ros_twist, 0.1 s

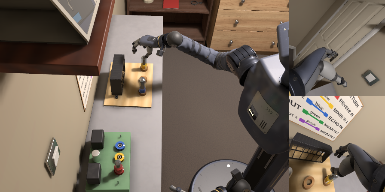R 369 -614 165, 26 -27 -93, 63 -68 38, 41, tips 15 19 125, 24 75 125, 6 75 126, -10 40 66, -22 40 60. L 574 201 315, 84 -54 -2, -53 -84 -13, 96, tips 15 12 123, 21 -106 124, 4 -106 125, -13 -107 122, -28 -104 102. Camera 760 470 1156, -24 -61 -75, -94 35 0

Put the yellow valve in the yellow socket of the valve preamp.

right_twist: {linear: {x: -0.105, y: -0.076, z: -0.051}, angular: {x: 0.01, y: -0.02, z: -0.04}}
right_gripper: {position: 0.041}
right_thumb: {thumb_x: 0.000, thumb_y: 0.000, thumb_z: 0.000}
right_index: {index_x: 0.000, index_y: 0.000, index_z: 0.000}
right_middle: {middle_x: 0.000, middle_y: 0.000, middle_z: 0.000}
right_ring: {ring_x: 0.000, ring_y: 0.000, ring_z: 0.000}
right_little: {little_x: 0.000, little_y: 0.000, little_z: 0.000}
left_twist: {linear: {x: 0.000, y: 0.000, z: 0.000}, angular: {x: 0.00, y: 0.00, z: 0.00}}
left_gripper: {position: 0.096}
left_thumb: {thumb_x: 0.000, thumb_y: 0.000, thumb_z: 0.000}
left_index: {index_x: 0.000, index_y: 0.000, index_z: 0.000}
left_middle: {middle_x: 0.000, middle_y: 0.000, middle_z: 0.000}
left_ring: {ring_x: 0.000, ring_y: 0.000, ring_z: 0.000}
left_little: {little_x: 0.000, little_y: 0.000, little_z: 0.000}
